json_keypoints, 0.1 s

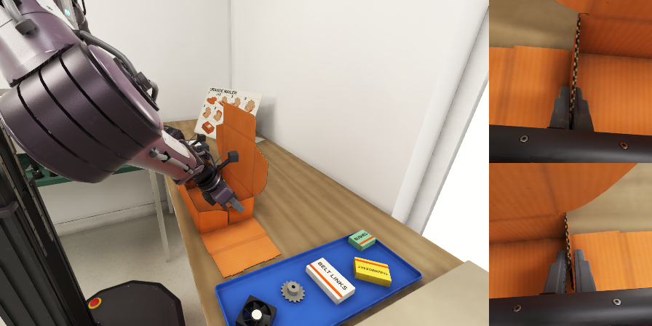R 448 -132 57, 59 2 -80, 4 -100 0, 9. L 419 117 24, 53 2 -85, 4 -100 0, 3. Base. Camera 232 -653 465, 37 82 -43, 91 -41 1
{"right": {"points": [376.8, -135.3, 153.7, 447.5, -118.1, 57.3, 448.7, -146.9, 57.3]}, "left": {"points": [355.7, 114.3, 125.6, 419.6, 105.8, 23.7, 418.6, 128.4, 23.8]}, "base": [0.0, 0.0, 0.000]}

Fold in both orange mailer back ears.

{"right": {"points": [377.5, -135.6, 152.2, 447.5, -110.1, 55.4, 449.3, -155.3, 55.4]}, "left": {"points": [355.4, 114.5, 124.7, 419.3, 107.1, 22.8, 418.5, 127.1, 22.9]}, "base": [0.0, 0.1, 0.000]}
